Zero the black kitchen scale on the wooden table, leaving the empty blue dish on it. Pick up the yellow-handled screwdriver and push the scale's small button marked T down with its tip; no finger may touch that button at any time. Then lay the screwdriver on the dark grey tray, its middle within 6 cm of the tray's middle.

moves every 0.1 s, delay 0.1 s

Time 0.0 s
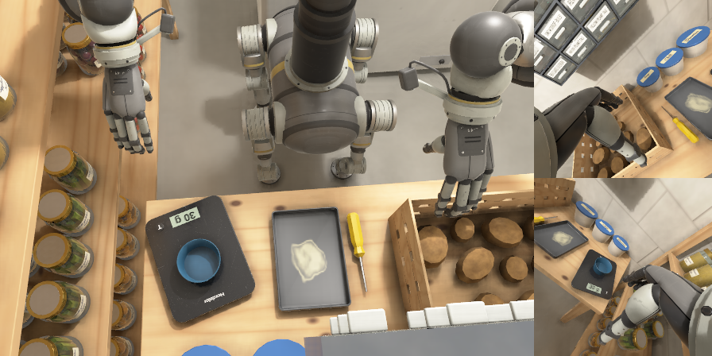C568 R445654335500600500509500400081t513490603i518589604m503590605r489590602l476588586e410645421 L559641306500600500491500600081t513510603i518411604m503411605r489410602l476412586e627616362

hold
R501500500502504495500t500503501i500497501m500496500r500496500l500497501
R503501500504509487500t500507501i500493501m500493500r500493500l500495503
R506502499509515477500t500510501i500490501m500490500r500490500l500493504
R509503498516519468500t500511500i500489500m500489500r500489500l500494503
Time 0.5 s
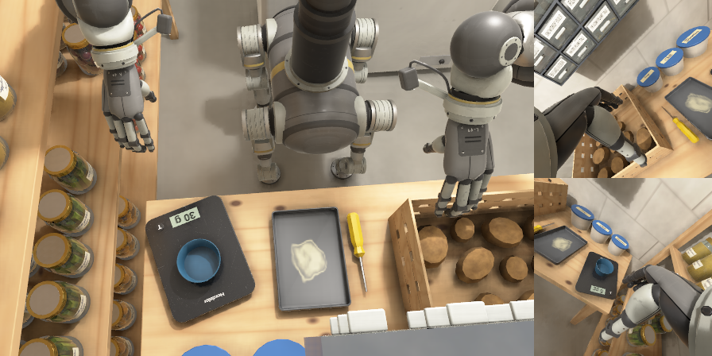C568 R447654336514599504500504400078t513494604i518584606m503585605r490585602l476585588e411646421 L559641306500600500491500600081t513510603i518411604m503411605r489410602l476412586e627616362

R513503497522520464500t500511500i500490500m500489500r500489500l501494503
R515504497526519463500t500511500i500489500m500489500r500489500l501493502
R518504496528519465500t500511500i500489500m500489500r500489500l500491502e506508483
R521505495531519467500t500505500i500499500m500499500r500495500l500492501e508509483
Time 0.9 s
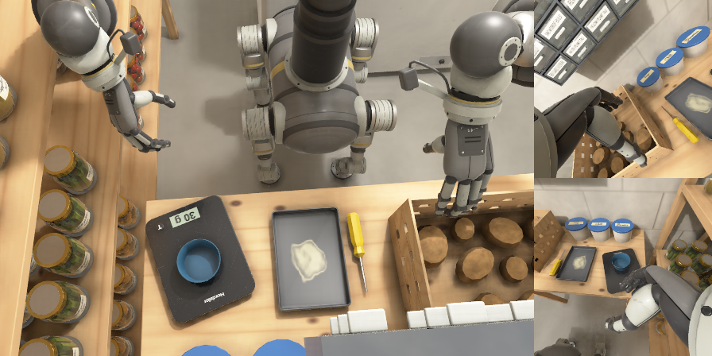C568 R454655335565572523483544412051t513507605i518571606m503571605r490571602l477575591e412649416 L559641306500600500491500600081t513510603i518411604m503411605r489410602l476412586e627616362

R523505494534519470500t501516498i500494499m500497499r500495500l499494499e507508483
R524505494536519474500t500501500i500498500m500498500r500499500l499503499e508508484
R526506493538518477500t500502500i500495500m500495500r500497500l500501498
R527506493540518480500t500499500i500499500m500500501l500500499
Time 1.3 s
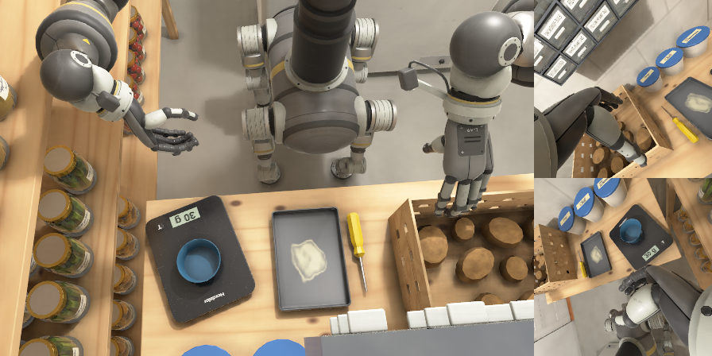C568 R466655333594524526491587452036t513517604i518565605m503567605r490566602l477569593e416653408 L558641305500600500491500600081t513510603i518411604m503411605r489410602l476412586e627617362

R528507493542518484500t501513498i500494499m500498500l500496499
R529507492544517488500t500499500i500499500l500501500
R530506492546516491500i500501500l500498500
R531506492546515495500t499493501m500498500
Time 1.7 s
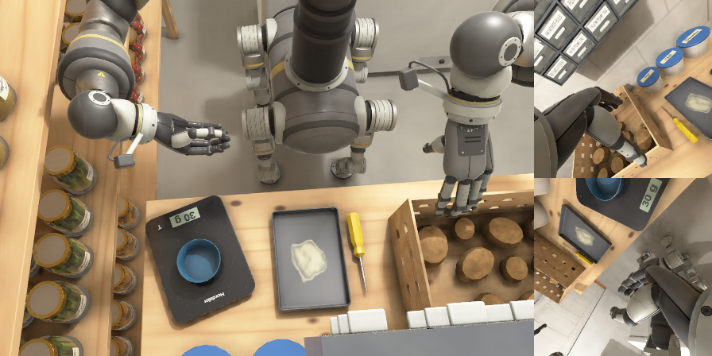C568 R478657329600492504507599515030t513521604i518562605m503565605r490564602l477568592e420656401 L558641306500600500491500600081t513510603i518411604m503411605r489410602l476412586e627616362

R531507491547514499500m500499500
R531507490547513502500e514505477
R531507488547513506500e515503475
R531507488546513510500e516500473
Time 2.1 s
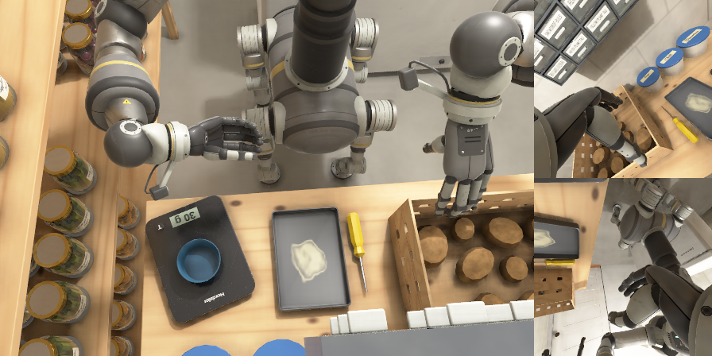C568 R492660324598499479517566573036t513515604i518564605m503564605r490564602l477566592e425657392 L558641306500600500491500600081t513510603i518411604m503411605r489410602l476412586e627616362

R531508487545513514500
R532509487545513516500
R533510485543515519500
R533511485541516523500
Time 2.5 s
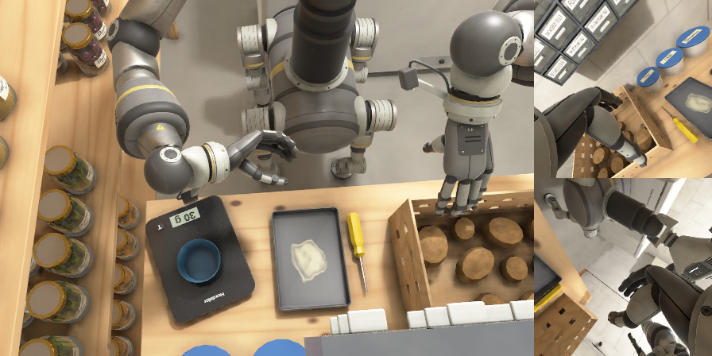C568 R506665318588538472526512596036t513515604i518564605m503564605r490564602l477566592e433656380 L558641306500600500491500600081t513510603i518411604m503411605r489410602l476412586e627616362

R533512485539517526500
R533513484536519528500
R534516483532522530500
R534519483528524532500
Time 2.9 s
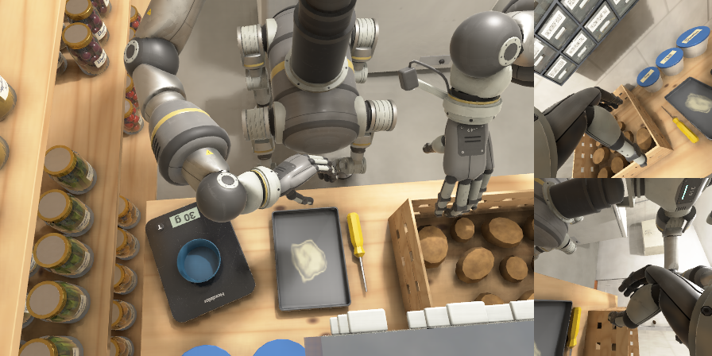C568 R519672312557581486554476581036t513515604i518564605m503564605r490564602l477566592e444652365 L558641306500600500491500600081t513510603i518411604m503411605r489410602l476412586e627616362

R534521484524527533500
R535524484519529535500
R534529486512530536500e542490479
R534533487505531536500
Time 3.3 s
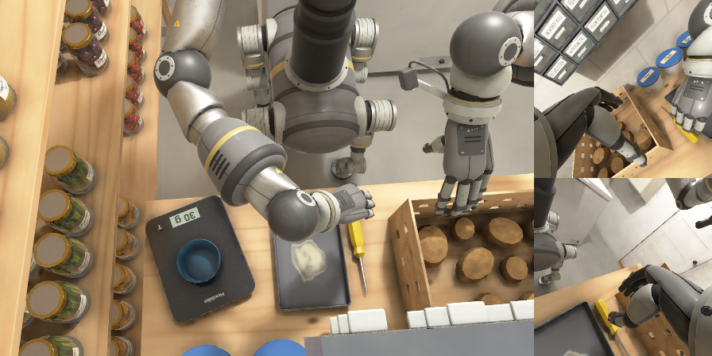C568 R533683305507600503589493545036t513515604i518564605m503564605r490564602l477566592e461646353 L558641306500600500491500600081t513510603i518411604m503411605r489410602l476412586e627616362

R529533490500526529500
R521528494498516519500
R511519498498508509500
R504508499499503503500
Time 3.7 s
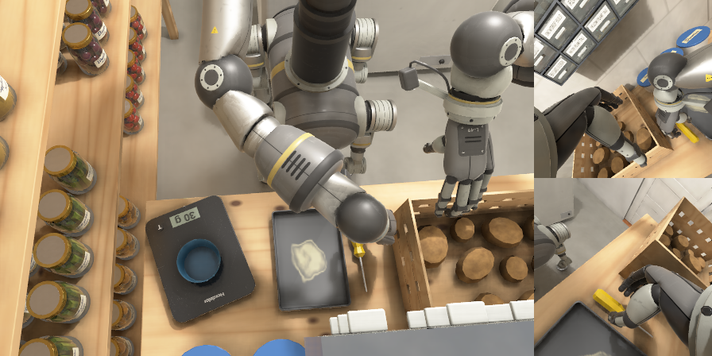C568 R543696302471595507595528515036t513515604i518564605m503564605r490564602l477566592e478643348 L559641306500600500491500600081t513510603i518411604m503411605r489410602l476412586e627617362

R500502500
hold
hold
R500505501
R500512501
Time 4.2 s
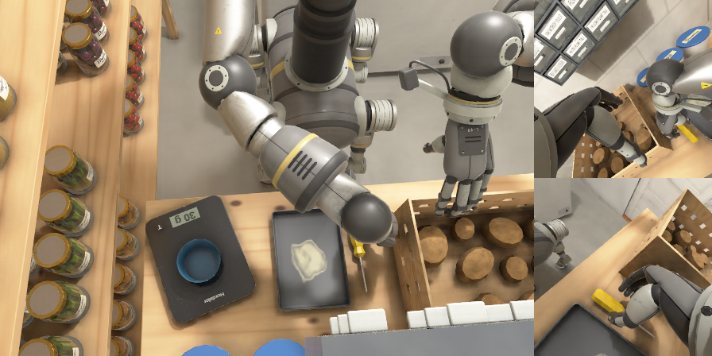C568 R543697302470595507595529513036t513515604i518564605m503564605r490564602l477566592e480644348 L559641306500600500491500600081t513510603i518411604m503411605r489410602l476412586e627617362

R500517501500499500500
R500520501
R500519501t500504500i500497500m500496500r500496500l500496500
R500514501t500505500i500496500m500495500r500495500l500495500
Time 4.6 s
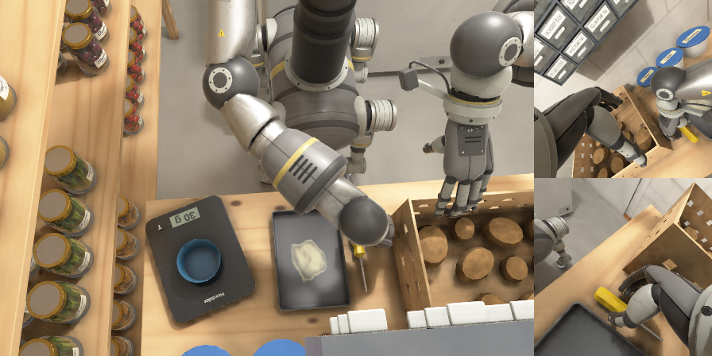C568 R543704302470595507595529514036t513515604i518564605m503564605r490564602l477566592e481646349 L559641306500600500491500600081t513510603i518411604m503411605r489410602l476412586e627617362

R500507501i500496500m500495500r500495500l500495500
Rt500504500i500496500m500495500r500495500l500495500
R499502500t500504500i500496500m500496500r500495500l500495500
Rt500499500i500496500m500496500r500495500l500495500
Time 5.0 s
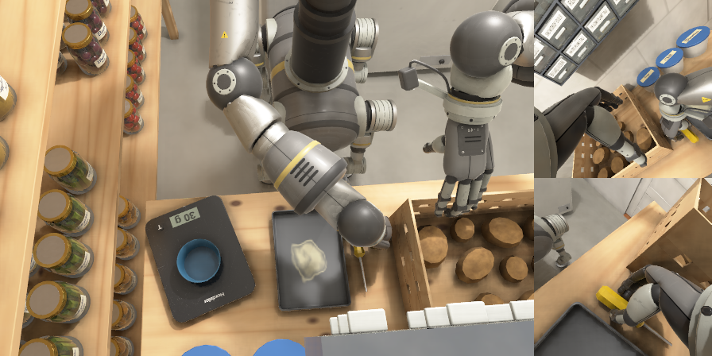C568 R543707303470595507595529514027t513520604i518560605m503558605r490559602l477560592e482648350 L559641306500600500491500600081t513510603i518411604m503411605r489410602l476412586e627617362

Ri500496500m500496500r500495500l500495500
Ri500496500m500496500r500495500l500495500
Ri500496500m500501500r500495500l500495500
Ri500496500r500494500l500495500
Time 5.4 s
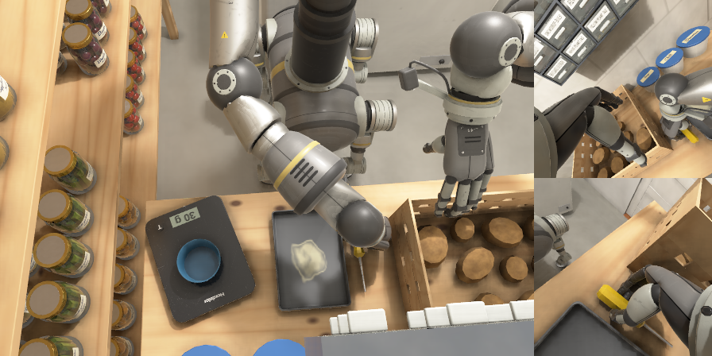C568 R543708303470595507595529514023t513519605i518555605m503553605r490553602l477554592e482648350 L559641306500600500491500600081t513510603i518411604m503411605r489410602l476412586e627617362

Ri500496500r500494500l500495500
Ri500495500r500500499l500495500
Rt500504500i500499500r500500499l500499500
R499493500t501513498i500497499m500499500l500502500
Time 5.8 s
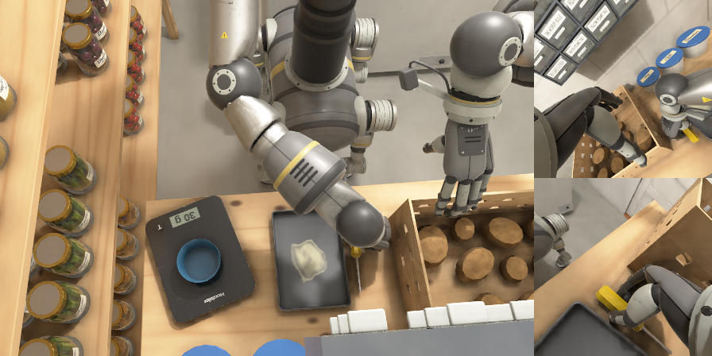C568 R543708303470595507595529514023t513517605i518551605m504554604r489548603l476548592e482648350 L558641306500600500491500600081t513510603i518411604m503411605r489410602l476412586e627617362

R497483500500501498500t501521495i500493497m500497499r500498499
R488472499499503492500t502523493i499489496m500495499r500497499
R475464500498506483500t501519494i499488495m500496499r501496498
R463466501499509476500t501520494i499485495m500495499r501495498l501498500
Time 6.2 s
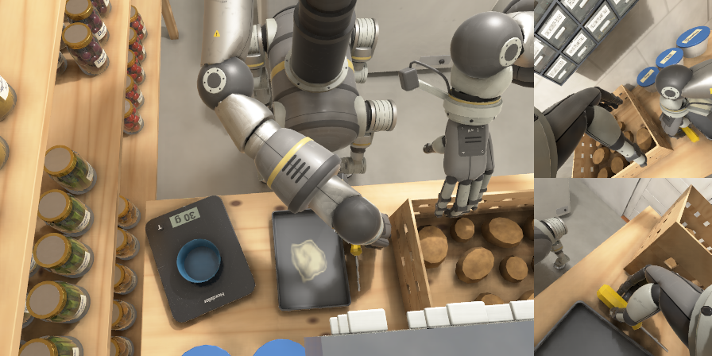C568 R541701303475597507596524512018t513522604i518553606m503552604r489550602l476549592e476647350 L559641305500600500491500600081t513510603i518411604m503411605r489410602l476412586e627617362

R457474501500511473500
R456481501500511472500
R455484501500512472500
R454485502501513472500
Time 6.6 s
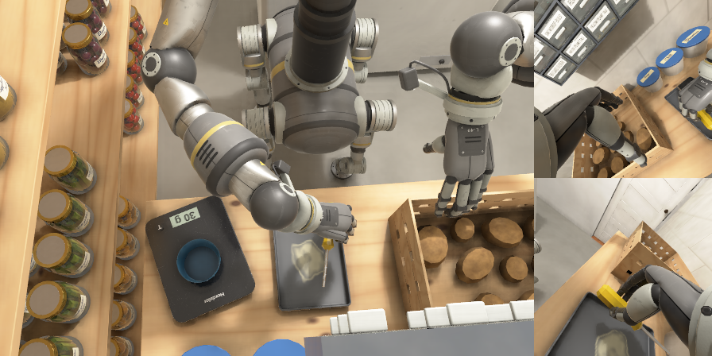C568 R525689303514599506599486497017t514522605i517552606m503551604r490549602l477548592e450651361 L559641305500600500491500600081t513510603i518411604m503411605r489410602l476412586e627617362

R454486502502513473500t500521493m500497499r500497499
R455488502503514473500
R455488502503515473500
R455488502503515474500e487516536
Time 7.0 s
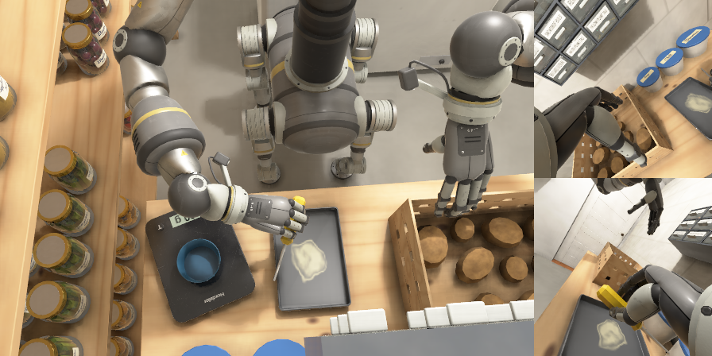C568 R509683303548587503586453480017t514521605i517552606m503551604r489549602l477547592e435657377 L558641306500600500491500600081t513510603i518411604m503411605r489410602l476412586e627617362

R457488503503516475500e492517535
R459489503504517475500
R460488503505518476500
R462488503505519476500
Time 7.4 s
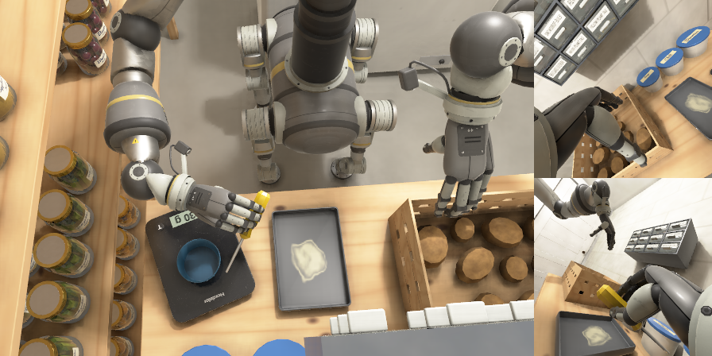C568 R488676304580559489550425458017t513521605i517552606m503551604r489549602l477547592e431663392 L559641306500600500491500600081t513510603i518411604m503411605r489410602l476412586e627617362

R464489502505519477500
R465490502505519478500
R467490502506520478500
R469492502507520478500t499521493r501496499
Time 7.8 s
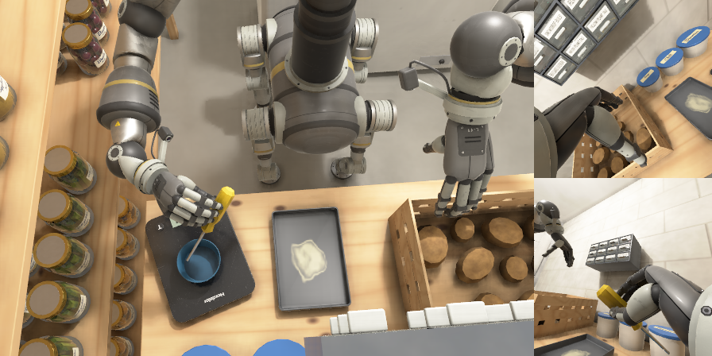C568 R472670304589531468508418443017t513521605i517552606m503551604r489549602l477547592e431669406 L559641305500600500491500600081t513510603i518411604m503411605r489410602l476412586e627617362

R471493502507520479500e519519527
R473493502507520479500
R474494501508520479500
R475496501509520479500
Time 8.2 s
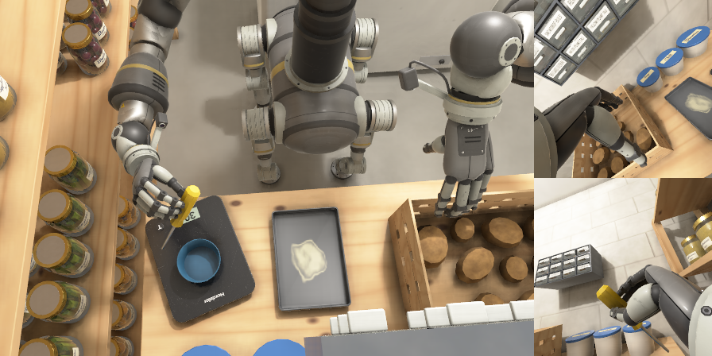C568 R459666304582508444465430438017t513521604i517551606m503551605r490549602l477547592e438677418 L558641305500600500491500600081t513510603i518411604m503411605r489410602l476412586e627617362

R477497501509519478500
R479498500509518478500
R480499500510518478500
R480502500511517478500
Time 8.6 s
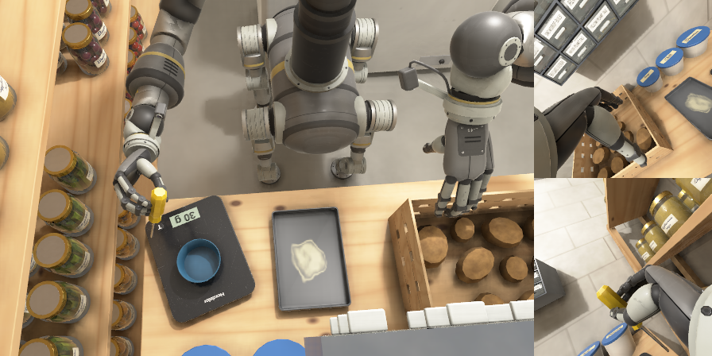C568 R448664303563494423429456445017t512521604i517551606m503551605r490549602l477547592e447683426 L559641306500600500491500600081t513510603i518411604m503411605r489410602l476412586e627617362

R482506500512515477500
R485511500510512481500
R489517500507509487500
R494515499504505493500
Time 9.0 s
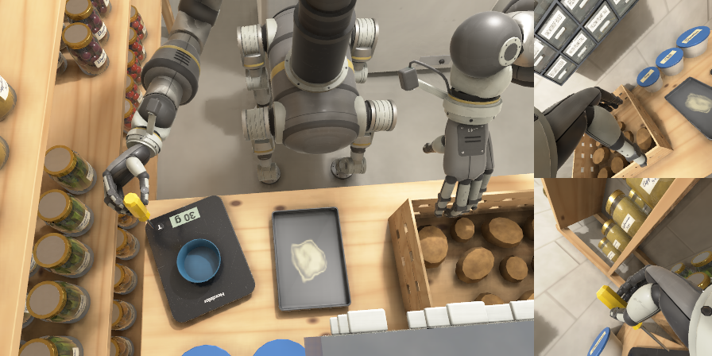C568 R439666303542492409409490459017t512521604i517551606m503551605r490550602l477547592e456687427 L559641306500600500491500600081t513510603i518411604m503411605r489410602l476412586e627617362

hold
R500501500
R500500501500500500500
hold
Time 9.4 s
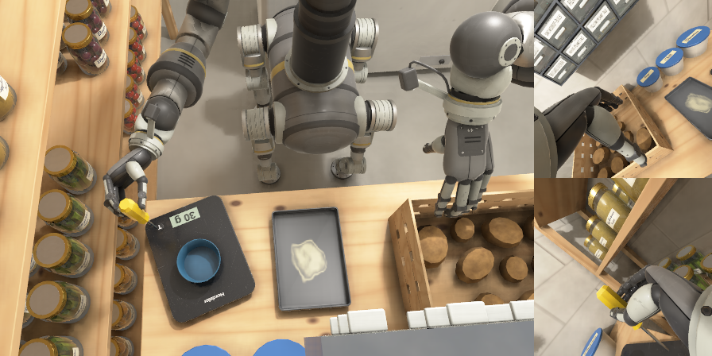C568 R437670302537493407407498463017t512521604i517551606m503551605r490550602l477547592e460688427 L558641306500600500491500600081t513510603i518411604m503411605r489410602l476412586e627617362

R501503502500500502500
R504509505500500505500
R504513506500500504500
R502512503500500502500
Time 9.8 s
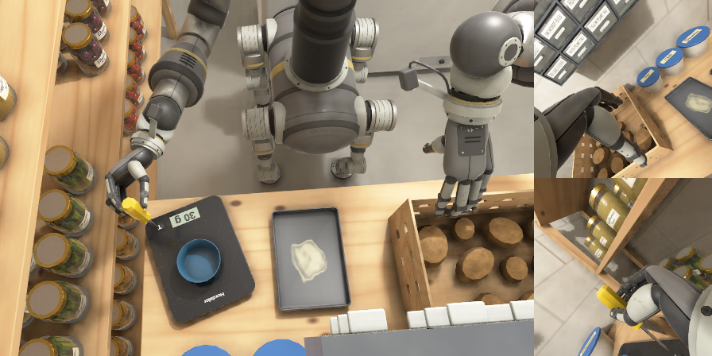C568 R438672304537494407407495463017t512521604i517551606m503551605r490550602l477547592e461688428 L558641305500600500491500600081t513510603i518411604m503411605r489410602l476412586e627617362

R500510501
R500508500
R500504500
R500503500
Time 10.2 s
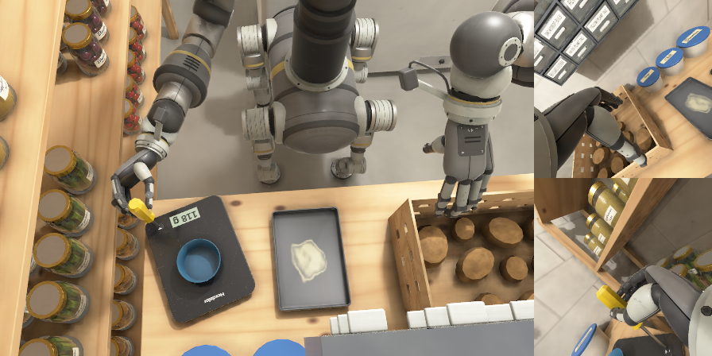C568 R438676305538495407407493463017t512521604i517551606m503551605r490550602l477547592e463689429 L558641306500600500491500600081t513510603i518411604m503411605r489410602l476412586e627617362

hold
hold
R500491500
R502480499502500500500
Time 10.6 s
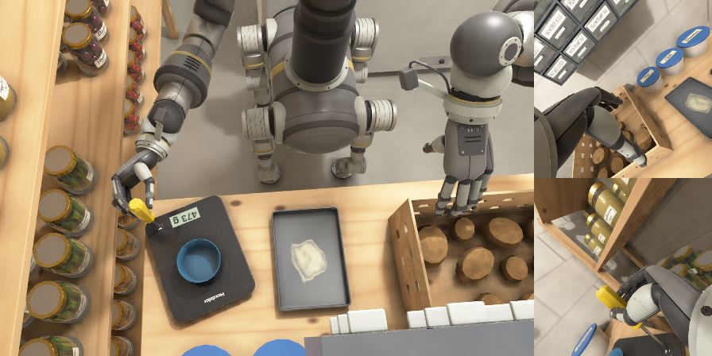C568 R438676305538494407407492463017t513521604i518551606m503551605r490550602l477547592e464689428 L559641306500600500491500600081t513510603i518411604m503411605r489410602l476412586e627617362

R512472495507500500500e480494499
R523474492513500501500e476492494
R531487490517500502500
R536502488519500501500
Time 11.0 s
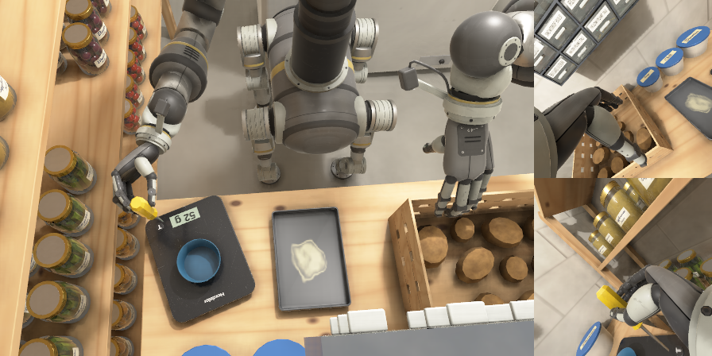C568 R443667303537504407407496462017t512521604i517551606m503551605r490550602l477547592e456687427 L558641306500600500491500600081t513510603i518411604m503411605r489410602l476412586e627617362

R536508487519500501500
R534508488518499502500
R533508488518499502500e503499471
R532508488519500501500e507498467
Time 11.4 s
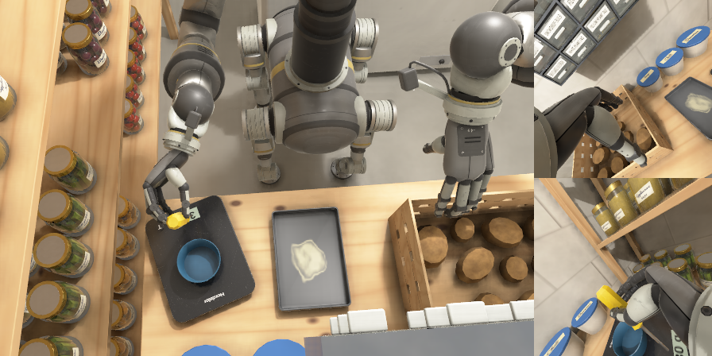C568 R459670298537531412407504462017t512521604i517551606m503551605r490550603l477547592e456687418 L559641305500600500491500600081t513510603i518411604m503411605r489410602l476412586e627617362

R531509488519500501500e511498465
R531509488518500501500e515497464
R531509488519500501500
R531508488519500502500
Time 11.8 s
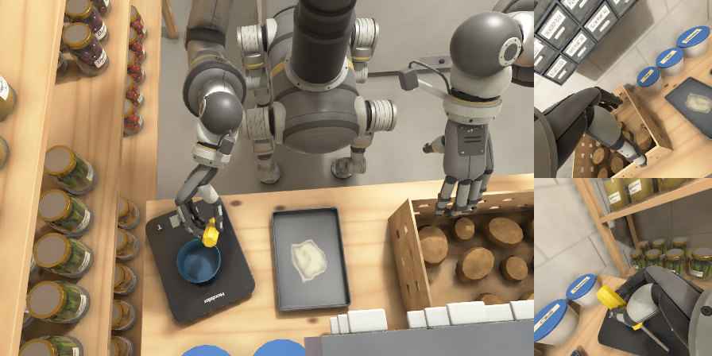C568 R473675293536554424407512465017t512521604i517551606m503551605r490550603l477547592e461686403 L559641306500600500491500600081t513510603i518411604m503411605r489410602l476412586e627617362

R531508488518499502500
R531508488518499501500e520489463
R531509487519500501500e513484461
R531509487519500501500e511480461
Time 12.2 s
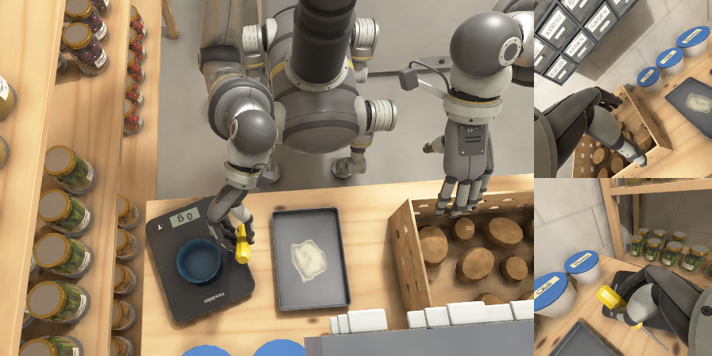C568 R486679289535574442407519469017t512521604i517551606m503551605r490550603l477547592e471682387 L559641306500600500491500600081t513510603i518411604m503411605r489410602l476412586e627617362

R532509487518500501500e511477462
R533510487518500501500e512474463
R532513487519500502500t501520494m501496498r500495498e516473465
R531517487519500501500e525475470
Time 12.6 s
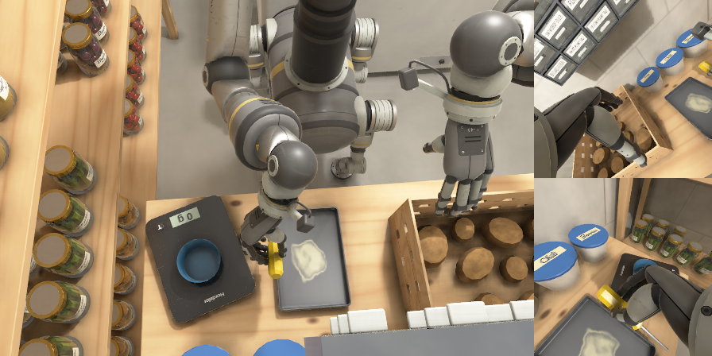C568 R500684284533588465406525475017t512521604i517551606m503551605r490550603l477547592e476673371 L559641306500600500491500600081t513510603i518411604m503411605r489410602l476412586e627617362

R529524488518500501500e531477475
R526530489517499501500
R520534492513499501500
R515534494509500501500
